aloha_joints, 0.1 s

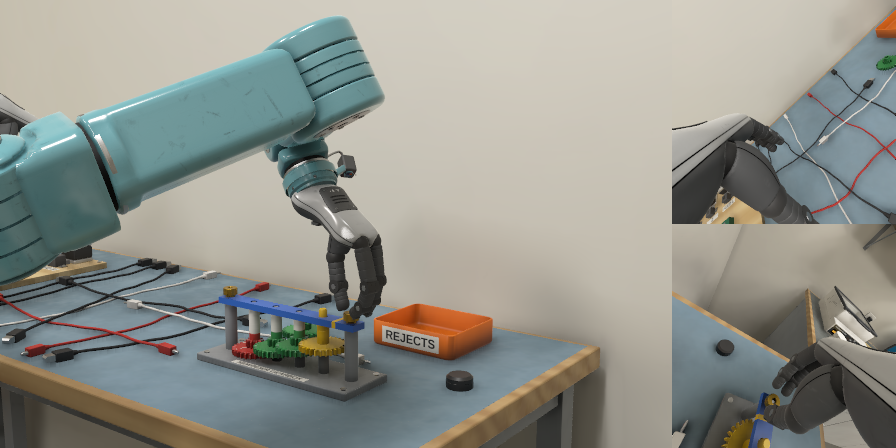R joints 123 24 -118 85 99 -109 160, 534 -244 104, 1 0 -100, -29 -96 0, 21, tips 15 29 125, 23 65 125, 6 66 125. L joints 80 63 -33 129 73 -105 52, 459 293 206, 0 0 -100, -100 0 0, 96, tips 15 12 123, 21 -106 124, 4 -106 125. Torso joints 222. Base. Camera -269 -860 375, 77 61 -17, 62 -78 -1
[1.393, 1.104, -0.577, 2.257, 1.268, -1.830, 0.899, 1.00, 0.015, 0.012, 0.123, 0.021, -0.106, 0.124, 0.004, -0.106, 0.125, 2.153, 0.420, -2.051, 1.480, 1.731, -1.905, 2.789, 0.22, 0.015, 0.029, 0.125, 0.023, 0.065, 0.125, 0.006, 0.066, 0.125, 0.222, 0.000, 0.000, 0.000]

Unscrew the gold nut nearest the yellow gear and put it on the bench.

[1.394, 1.104, -0.577, 2.257, 1.269, -1.832, 0.899, 1.00, 0.015, 0.012, 0.123, 0.021, -0.106, 0.124, 0.004, -0.106, 0.125, 2.166, 0.407, -2.098, 1.487, 1.754, -1.861, 2.791, 0.14, 0.015, 0.034, 0.125, 0.023, 0.061, 0.125, 0.006, 0.062, 0.125, 0.222, 0.000, 0.000, 0.000]
